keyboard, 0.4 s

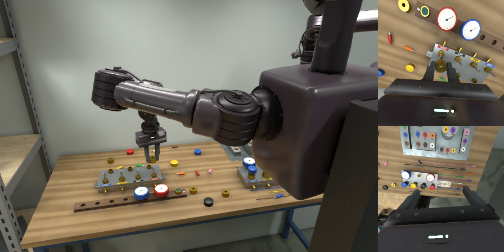R 474 329 1027, 0 100 0, 93 0 38, 110. L -142 557 885, 0 100 0, -89 0 -46, 29. Base. Camera 673, 0 42 91, 100 -1 0

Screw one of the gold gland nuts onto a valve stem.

L> d3 f25 s7 x6
